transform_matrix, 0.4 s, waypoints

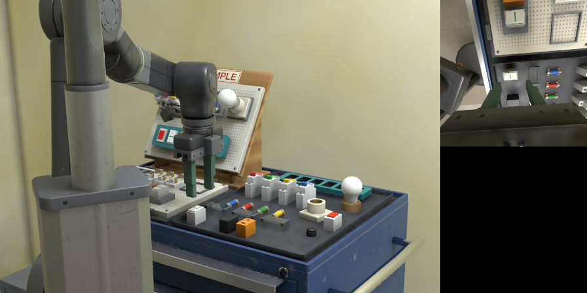R 335 -306 80, 1 0 -100, 55 -84 0, 50. Base. Camera -986 140 547, 90 -34 -26, -36 -93 -2
matrix: 0.836 0.548 0.006 0.335 0.548 -0.836 0.000 -0.306 0.005 0.003 -1.000 0.080; gripper: 0.050
base: 0.000 0.000 0.000

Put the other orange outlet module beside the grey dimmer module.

matrix: 0.835 0.551 0.001 0.235 0.551 -0.835 -0.005 -0.362 -0.002 0.004 -1.000 0.064
